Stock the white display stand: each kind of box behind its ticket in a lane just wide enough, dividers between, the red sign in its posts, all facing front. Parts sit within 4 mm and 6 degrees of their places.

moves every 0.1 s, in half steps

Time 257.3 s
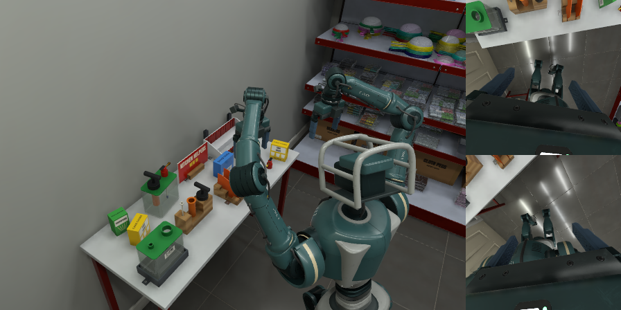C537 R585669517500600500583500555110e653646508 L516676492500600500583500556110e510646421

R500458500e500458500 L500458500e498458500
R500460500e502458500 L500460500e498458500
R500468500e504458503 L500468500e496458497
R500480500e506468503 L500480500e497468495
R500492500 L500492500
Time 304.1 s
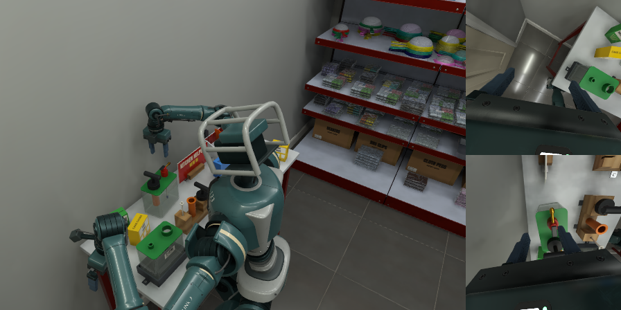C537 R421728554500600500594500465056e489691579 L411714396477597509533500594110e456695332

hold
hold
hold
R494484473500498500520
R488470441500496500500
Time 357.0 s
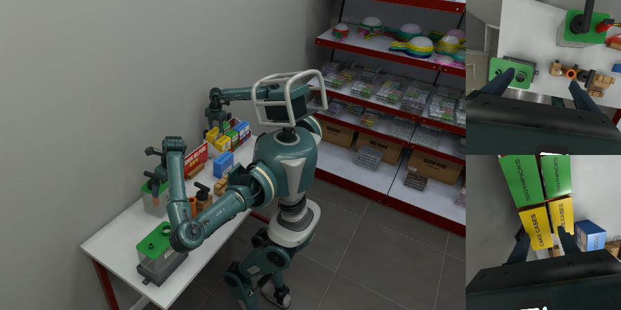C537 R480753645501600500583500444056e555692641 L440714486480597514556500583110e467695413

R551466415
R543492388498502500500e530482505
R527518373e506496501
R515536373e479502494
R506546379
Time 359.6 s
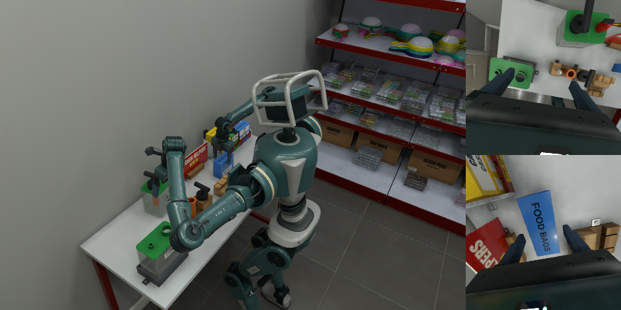C537 R490769599500600500582500443076e550696640 L440714486480597514556500583110e467695413

R500512500
R500512500
R500512500
R500510500
hold
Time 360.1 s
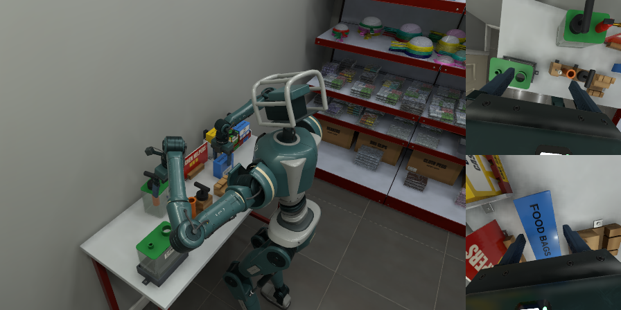C537 R490772599501600500582499443076e549697639 L440714486480597514556500583110e467695413

hold
hold
R500500500502500500471
hold
hold
hold
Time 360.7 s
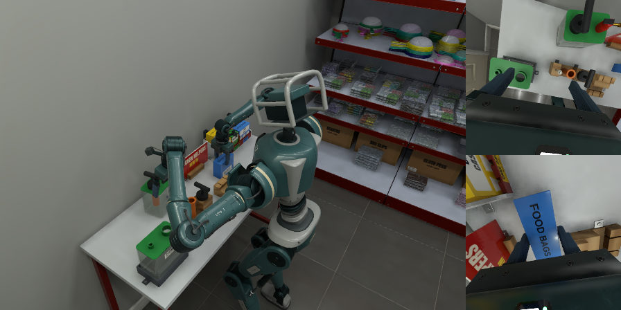C537 R490772599501600501582500443051e549697639 L440714486480597514556500583110e467695413

hold
hold
R500500500500500500496
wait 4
R507470505500506500500
R520440515500518500500
R543426536500540500500
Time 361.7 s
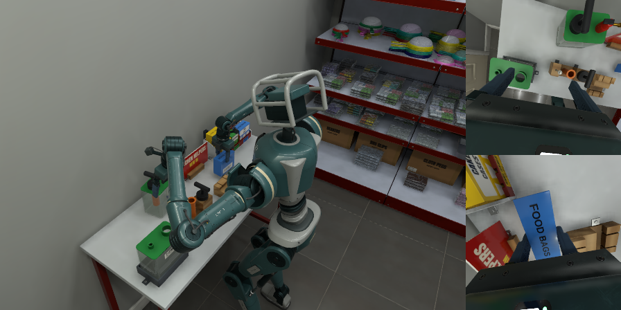C537 R492766600500600501579500438049e552694640 L440714486480597514556500583110e467695413

R566432552498562500500e593466524
R579442562498572500500
R581454562500574500500
R579464564500576498500
R574468565500576498500
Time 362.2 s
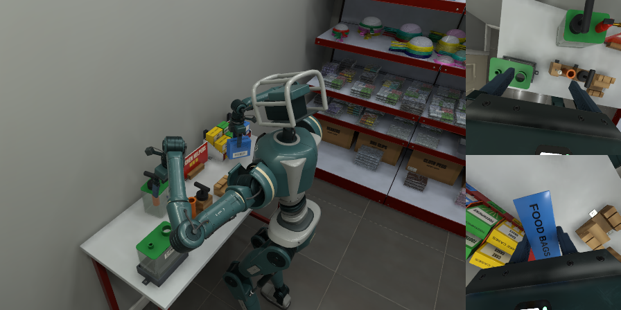C537 R511752615500600500528500404049e579690645 L440714486480597514556500583110e467695413

R564468567500576498500
R556468568500576498500
R543468570500576500500
R535468571500576500500e546500489
R524468573500574500500
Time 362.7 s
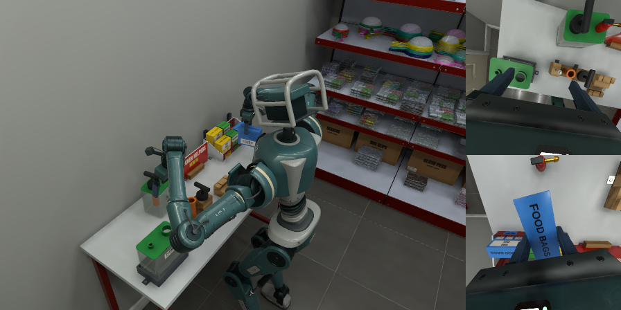C537 R524744633500600499459499409049e598692643 L440714486480597514556500583110e467695413

R516468576500574498500
R505468578500576498500
R495468578500576500500
R485468579502574500500
R476466581502574500500e467478505
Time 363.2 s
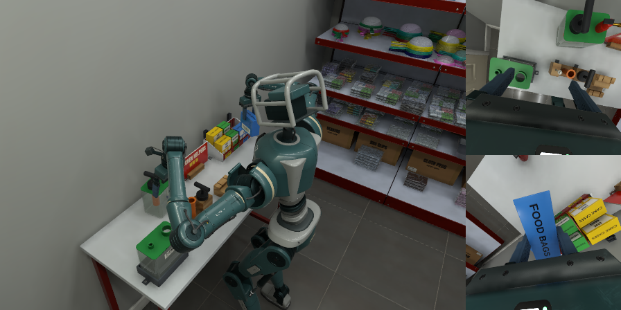C537 R525736654500600499411500455049e598691643 L440714486480597514556500583110e467695413

R466466584502574498500e448472506
R457468586500576500500e434470505
R451472585500576500500
R449476587502574500500
R449490585502572498500
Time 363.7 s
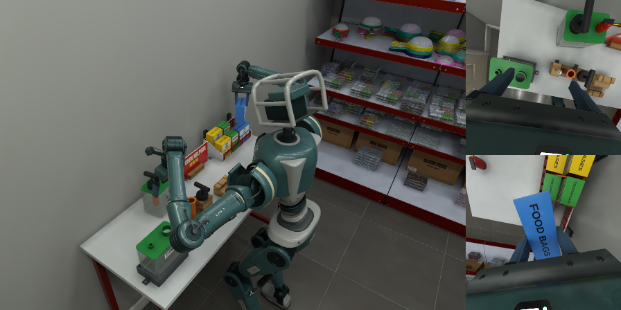C537 R514728676500600499402501522049e581684644 L440714486480597514556500583110e467695413

R453506577502566500500
R467524553502546500500
R481534531502526500500
R492530513
R497518504500504500500
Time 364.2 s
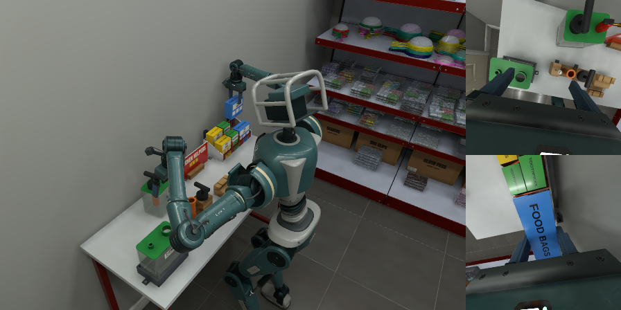C537 R507733689501600500417501556049e566685643 L440714486480597514556500583110e467695413

R500506500500500500500
hold
hold
R500514498
R503530496
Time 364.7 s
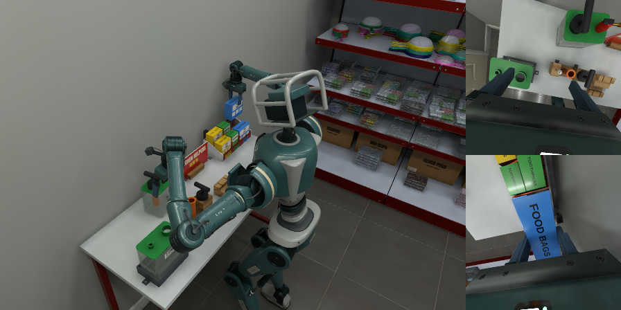C537 R507734689500600500417500556049e566686643 L440714486480597514556500583110e467695413

R502536498
R502528500
R500524500
R498522500
R497524495
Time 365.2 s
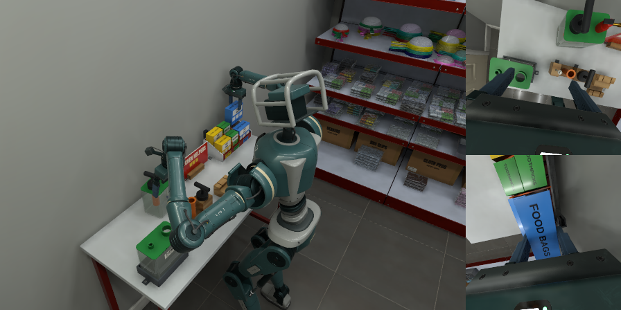C537 R507742688501600500417501556049e567689644 L440714486480597514556500583110e467695413

R495528493
R497530495
R500532500
R502538502
R502542502
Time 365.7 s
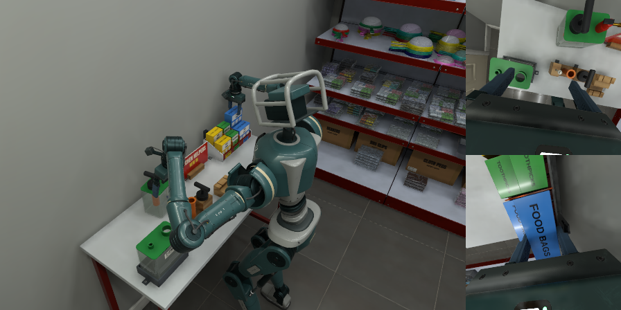C537 R507750688501600500417501556049e567692644 L440714486480597514556500583110e467695413

R500544502
R498544502
R498538502
R500528500
R500514500
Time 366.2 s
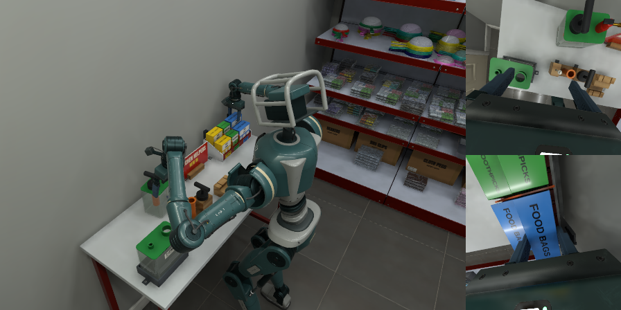C537 R507761688501600500417501556049e567697645 L440714486480597514556500583110e467695413

hold
hold
R500500500500500500510
R500500500500500500507
hold
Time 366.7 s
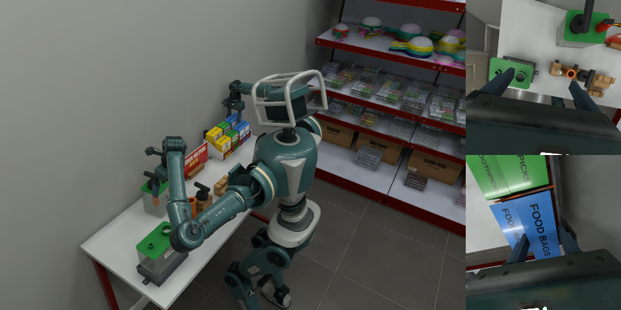C537 R507762688501600500417501556056e567697645 L440714486480597514556500583110e467695413

hold
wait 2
R500476500
R499452496
R488444476
R476456451
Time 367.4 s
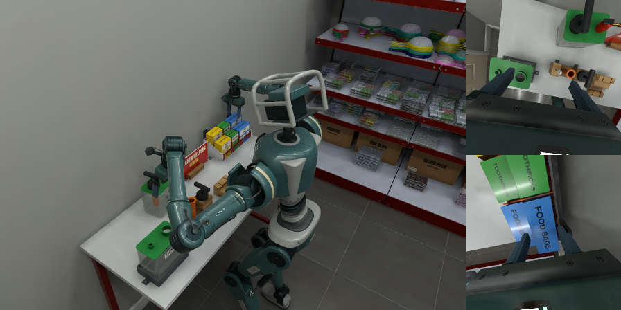C537 R505753685500600500417500556056e568694644 L440714486480597514556500583110e467695413

R458472422e498474498
R448484400
R442490387
R442494387
R442496387
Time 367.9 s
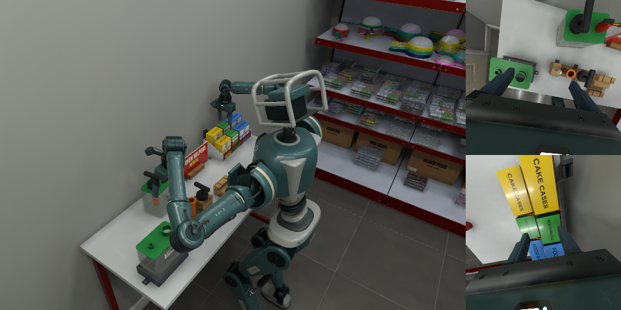C537 R491750658501600500417500556056e565689643 L440714486480597514556500583110e467695413

R442498387498502500500
R442498385
R442500387
R442500387e435488475
R442500387e432484468
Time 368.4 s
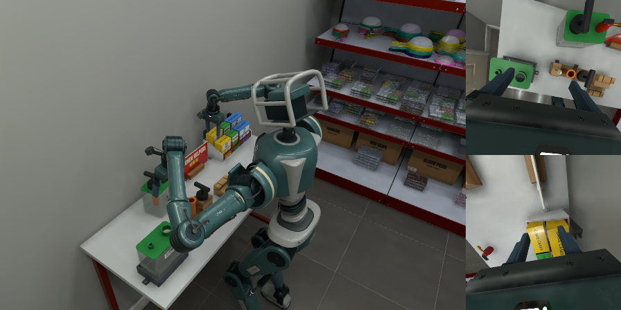C537 R476749628501600500418501557056e551687639 L440714486479597514556500583110e467695413

R445502393500500500500
R451508405
R465512431
R480514460
R490512484
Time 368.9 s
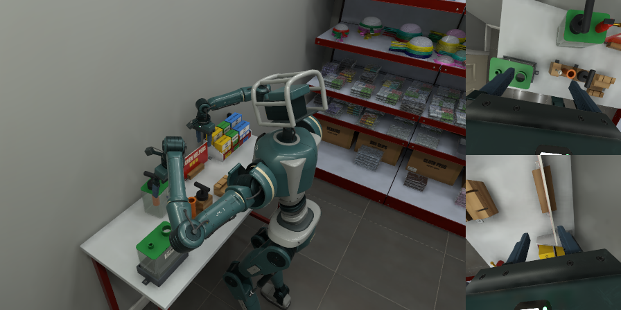C537 R466752610501600500418501557056e537686631 L440714486480597514556500583110e467695413

R497510495
hold
hold
hold
R482502487500500500468
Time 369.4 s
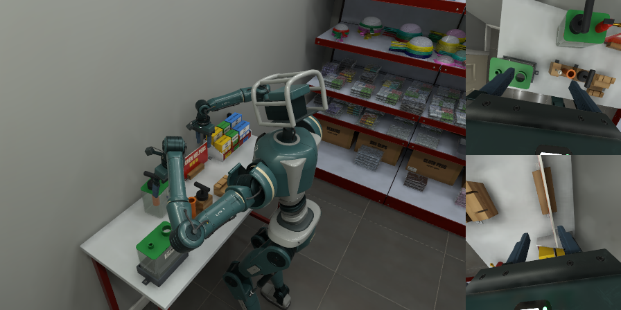C537 R466753610501600500418500557056e537687631 L440714486480597514556500583110e467695413

R464504476
R453506468
R454508470
R462512471
R470516475502498502500
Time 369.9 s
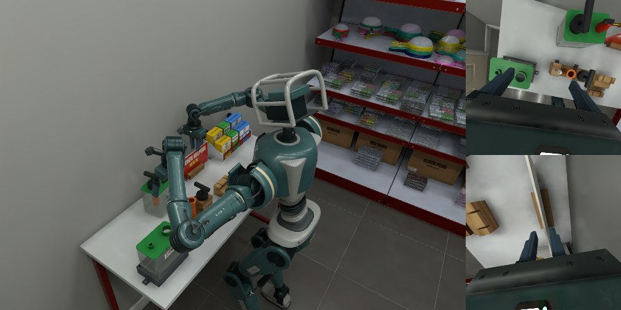C537 R455755602501600500418501557024e526689623 L440714486480597514556500583110e467695413

R479520482
R488524488
R495526493
R498524498
R500514500
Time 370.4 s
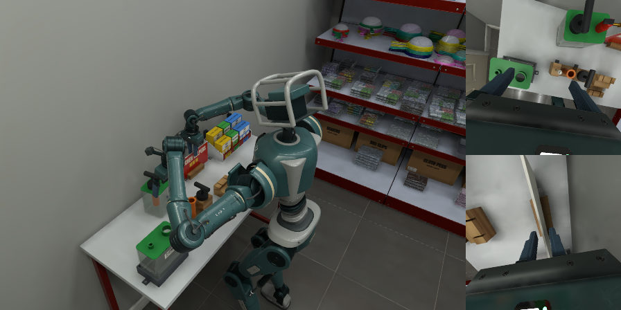C537 R453761600500600501417500556024e523692620 L440714486480597514556500583110e467695413

hold
hold
hold
R500500502500500500476
hold
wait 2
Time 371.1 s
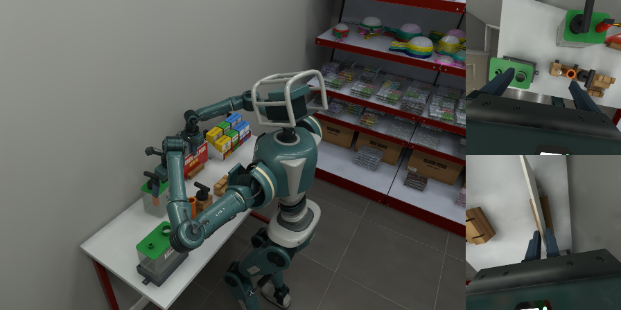C537 R453761600500600501417499556007e523692620 L440714486480597514556500583110e467695413

hold
hold
hold
hold
R500476500
R502448498
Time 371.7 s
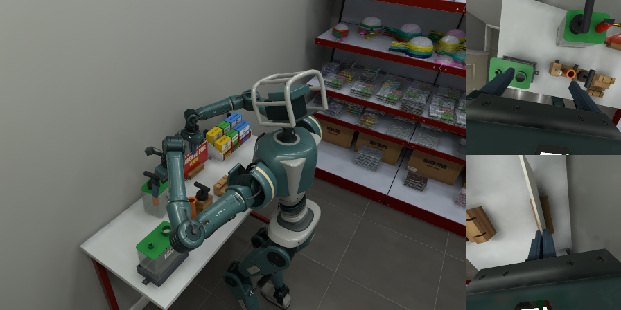C537 R453758600500600501417499556003e523692620 L440714486480597514556500583110e467695413

R513422494
R528410490
R544398501
R556394517500500502500
R563402545502502502500
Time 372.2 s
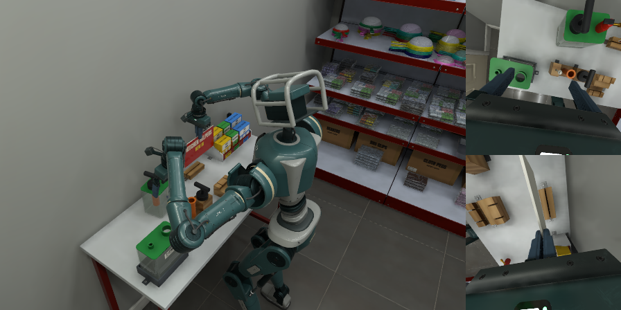C537 R461736600499600501417498556003e532679625 L440714485480597514556500583110e467695413

R568418568504500503500
R566440590503500505500
R561456606503500505500
R558470615503500505500
R556478617505500505500e578502529
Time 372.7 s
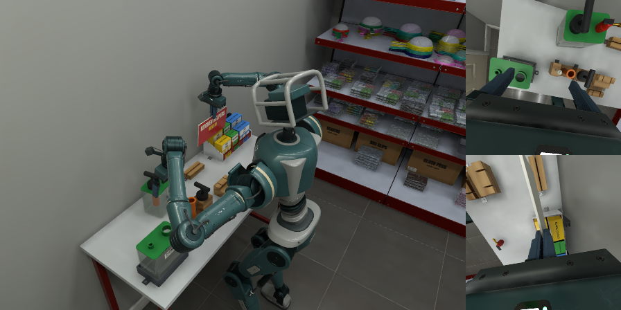C537 R479720627494600504417493556003e553675636 L440714486480597514556500583110e467695413

R556482617505500505500e573504524
R551484618505500505500e564506519
R544492623505500505500
R534500623503500507500
R513514618503502505500
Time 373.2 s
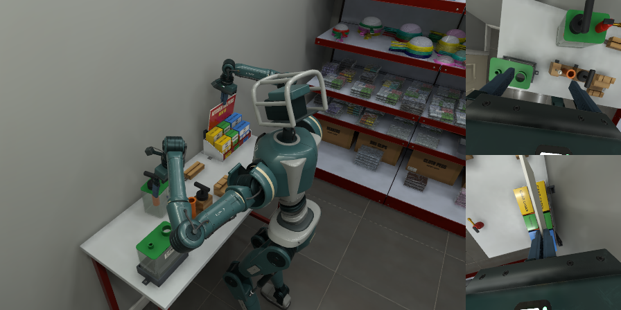C537 R491718658489599507418487556003e569677641 L440714486480597514556500583110e467695413

R493526604503502505500
R480532572
R477528539
R484520513
R491512503
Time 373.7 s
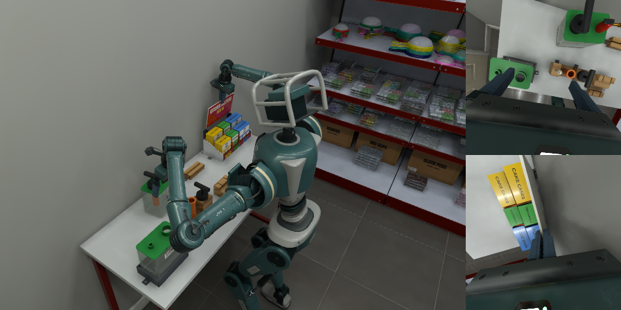C537 R487724672488599508418485556003e563681641 L440714486480597514556500583110e467695413

hold
hold
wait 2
R500502500
R500506500
R498510500502498500500
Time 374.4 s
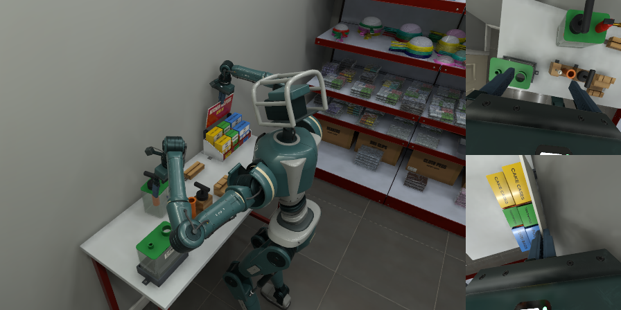C537 R487725672488599509418485556003e563682641 L440714486480597514556500583110e467695413

R498510500
R498512500
R500512500
R500512500
R500512500
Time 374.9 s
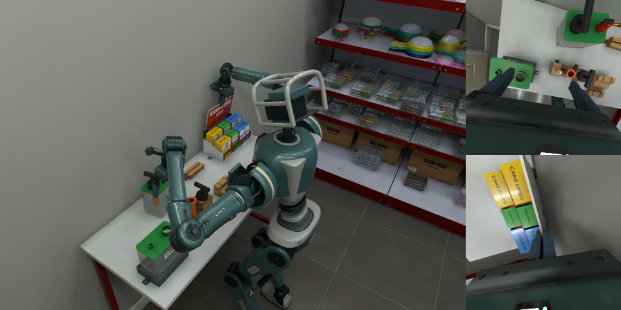C537 R486728672487599509418484555003e563683642 L440714486480597514556500583110e467695413

R500512500
R500510500
hold
hold
hold
R498500502502500502507
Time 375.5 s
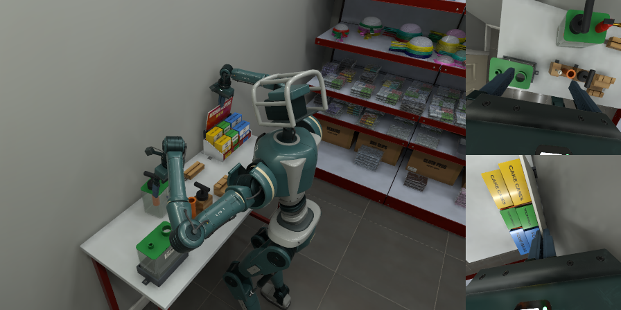C537 R486730672487599509418484555003e564684642 L440714486480597514556500583110e467695413

R493500505505500507500
R489500506508500512500
R488502508510500514500
R488504508510500516507
R488506510510498516500
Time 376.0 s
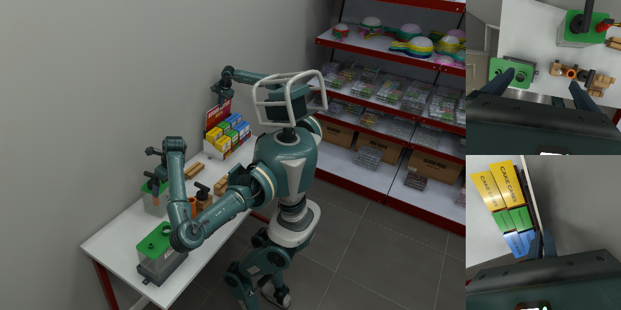C537 R484731673479597515420474554006e567685643 L440714485480597514556500583110e467695413

R488510508508498513507
R489512506508500512500
R493516503505500507507
R495520503503500505500
R498522502
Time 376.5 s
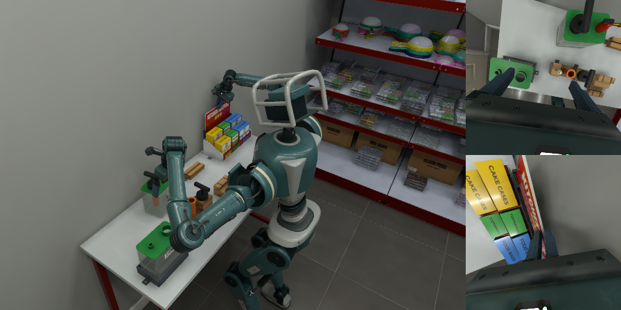C537 R482734674471594520422465552009e570687644 L440714485480597514556500583110e467695413

R498520502502500502500
R500516502
R500512502
R500506500
hold
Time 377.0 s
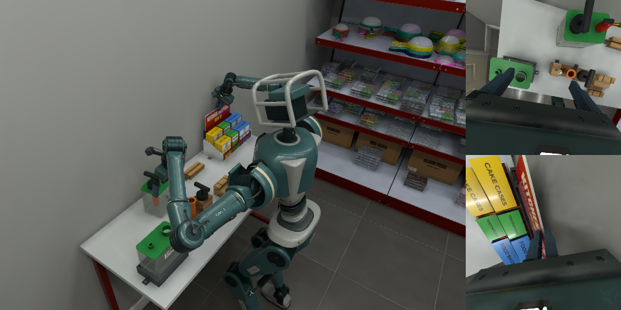C537 R482737675470593521423463552008e571688644 L440714485479597514556500583110e467695413

hold
R500502502500500500500
hold
hold
hold
R500500500
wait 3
R500500502500500500511
hold
hold
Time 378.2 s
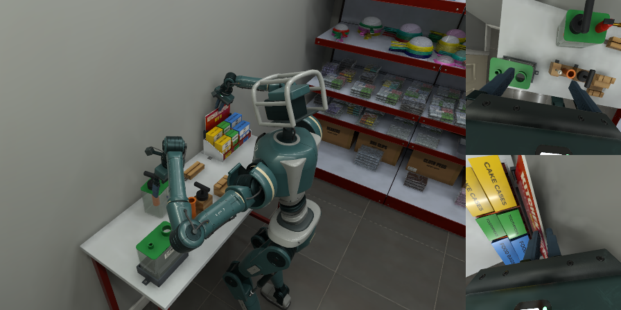C537 R482737675470593521423464552018e571688644 L440714486480597514556500583110e467695413

hold
R500498498
R500486498
R500470498
R507458495
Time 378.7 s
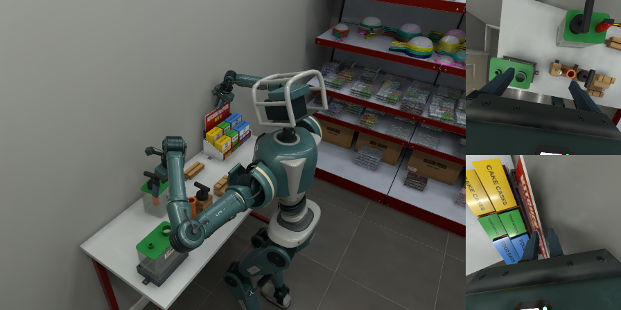C537 R482733674470593521423464552019e571687644 L440714486480597514556500583110e467695413

R516458490
R525470484
R525484482
R516494488
hold
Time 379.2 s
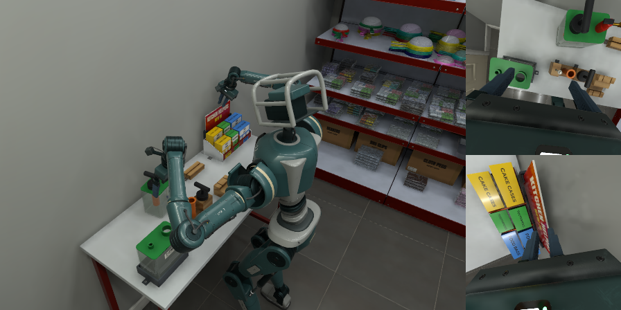C537 R487727671470593521423463552019e576685644 L440714486480597514556500583110e467695413

hold
R505500497500500500540
R529494483500500500540
R557484465500500500540
R580476448500500500540
